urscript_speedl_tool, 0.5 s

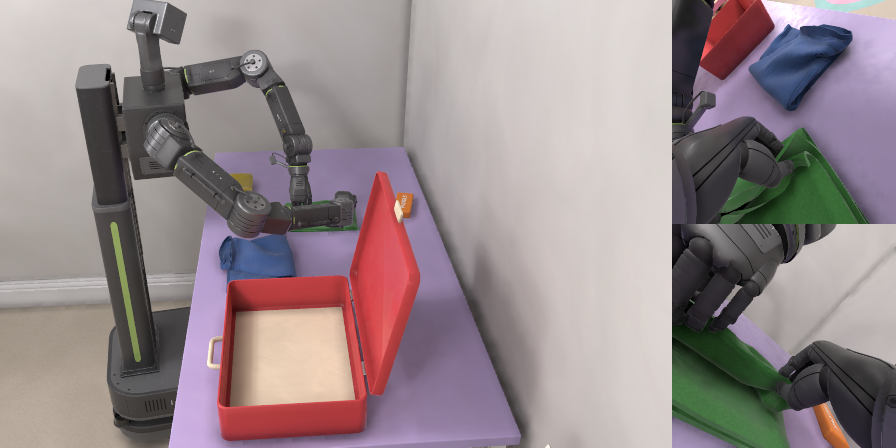R 20 1050 1864, 5 84 54, 7 -54 84, 0, tips 13 41 101, 18 50 106, 2 46 105, -10 40 102, -24 43 92. L -121 1048 1865, -4 96 27, -12 -28 95, 0, tips 13 -38 102, 14 -52 105, 3 -48 105, -11 -45 103, -23 -45 92. Base. Camera 1097, 0 51 86, 100 0 0

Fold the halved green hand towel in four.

speedl(in_tool([0.000, -0.012, 0.006, 0.00, 0.00, 0.00]), a=5) # right
rq_move(255) # right
set_thumb([0.000, 0.000, 0.000]) # right
set_index([0.000, 0.000, 0.000]) # right
set_middle([0.000, 0.000, 0.000]) # right
set_ring([0.000, 0.000, 0.000]) # right
set_little([0.000, 0.000, 0.000]) # right
speedl(in_tool([0.002, -0.009, 0.013, -0.01, 0.00, 0.00]), a=5) # left
rq_move(255) # left
set_thumb([0.000, 0.000, 0.000]) # left
set_index([0.000, 0.000, 0.000]) # left
set_middle([0.000, 0.000, 0.000]) # left
set_ring([0.000, 0.000, 0.000]) # left
set_little([0.000, 0.000, 0.000]) # left
set_base([0.000, 0.000, 0.000])
